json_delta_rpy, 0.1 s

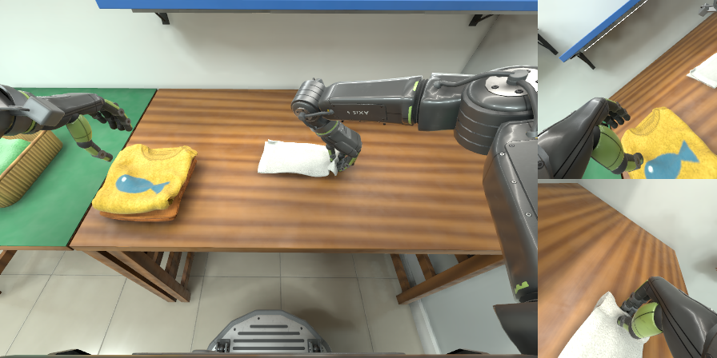R 540 -191 19, 9 -1 -100, -13 -99 -1, 2, tips 16 35 125, 22 52 126, 5 52 127, -13 48 121, -28 49 110. L 446 311 172, 16 -11 -98, -97 17 -18, 61, tips 15 -9 124, 21 -85 126, 4 -85 125, -12 -84 122, -28 -87 109. Base. Head 0 52. Camera 96 2 487, 62 0 -78, 0 -100 0

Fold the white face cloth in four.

{"right": {"position": {"x": 0.5, "y": 1.1, "z": 2.4}, "rotation": {"roll": 0.2, "pitch": -0.2, "yaw": 0.0}, "grip": 0.00}}
